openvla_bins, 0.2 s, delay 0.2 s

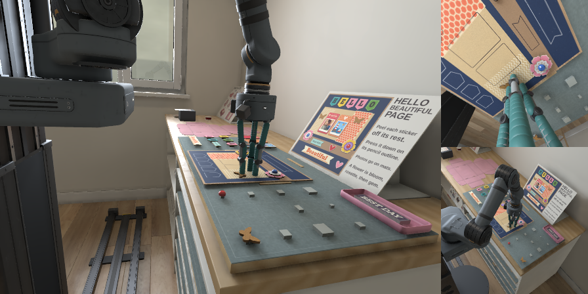R 78 59 639, -6 97 24, 96 -1 30, 24. Base. Camera 251, 7 -97 -25

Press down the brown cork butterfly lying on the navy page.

128 125 127 128 128 128 47 128 128 128
